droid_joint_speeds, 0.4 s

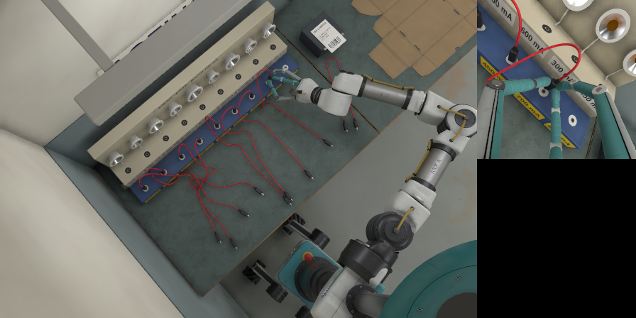R joints 96 91 -96 111 -124 28 -62, 657 -436 87, 85 5 -53, 14 -98 14, 5, tips 0 -17 197, 0 3 198, -6 2 201. Torso joints 230. Base. Camera 381 68 1525, 12 -13 -98, -76 -64 0

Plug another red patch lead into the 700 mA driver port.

[-0.01, -0.03, 0.01, 0.08, -0.24, 0.13, 0.11, 0.70, 0.000, 0.000, 0.000, 0.000, 0.000, 0.000, 0.000, 0.000, 0.000, 0.000, 0.000, 0.000, 0.000]
